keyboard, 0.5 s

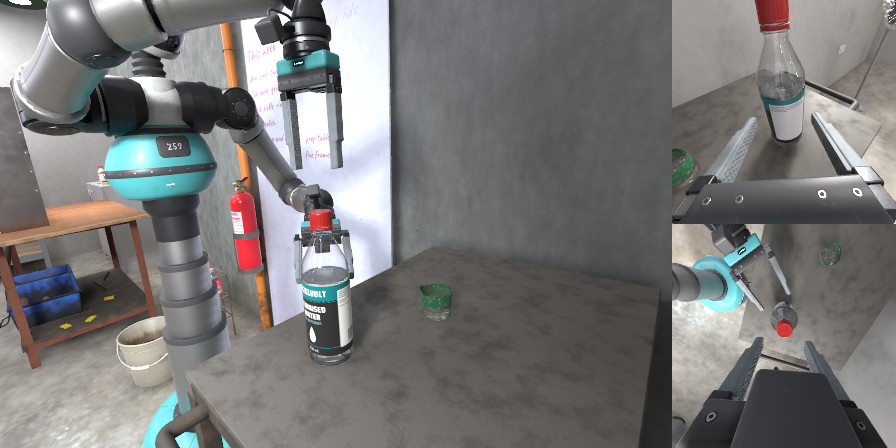R -31 22 480, 0 100 -1, 86 -1 -52, 60. L -35 225 542, 7 40 -91, -100 0 -7, 80. Camera 1100, -2 24 97, 100 7 0

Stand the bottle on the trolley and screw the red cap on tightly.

R> r14 L> a2 r7 w15
